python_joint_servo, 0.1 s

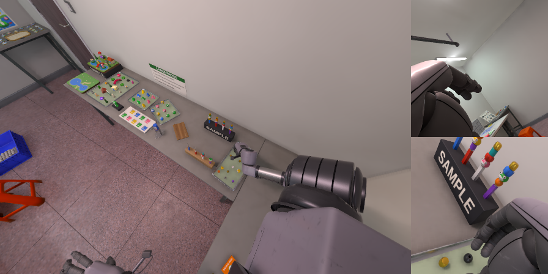R joints -38 26 100 -20 -50 86, 228 -482 115, 0 1 -100, 57 -82 0, 30, tips 15 25 125, 22 69 125, 5 69 125, -11 40 66, -27 38 59. L joints -26 8 136 136 32 -134, 443 257 384, 75 26 -61, -59 -17 -79, 96, tips 15 12 123, 26 -105 124, 5 -106 125, -16 -106 122, -40 -102 103. Torso joints 666. Base. Camera 197 -56 983, 28 -42 -87, -83 -55 0
right.servo_j([-0.663, 0.452, 1.749, -0.344, -0.866, 1.493])
right.gripper.move(0.030)
right.move_thumb(0.015, 0.025, 0.125)
right.move_index(0.022, 0.069, 0.125)
right.move_middle(0.005, 0.069, 0.125)
right.move_ring(-0.011, 0.040, 0.066)
right.move_little(-0.027, 0.038, 0.059)
left.servo_j([-0.448, 0.146, 2.376, 2.373, 0.550, -2.337])
left.gripper.move(0.096)
left.move_thumb(0.015, 0.012, 0.123)
left.move_index(0.026, -0.105, 0.124)
left.move_middle(0.005, -0.106, 0.125)
left.move_ring(-0.016, -0.106, 0.122)
left.move_little(-0.040, -0.102, 0.103)
torso.move(0.666)
base.move(0.000, 0.000, 0.000)

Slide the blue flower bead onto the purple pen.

right.servo_j([-0.669, 0.476, 1.687, -0.344, -0.911, 1.657])
right.move_thumb(0.015, 0.024, 0.125)
right.move_middle(0.005, 0.069, 0.126)
right.move_ring(-0.011, 0.041, 0.065)
left.servo_j([-0.448, 0.146, 2.376, 2.372, 0.550, -2.337])
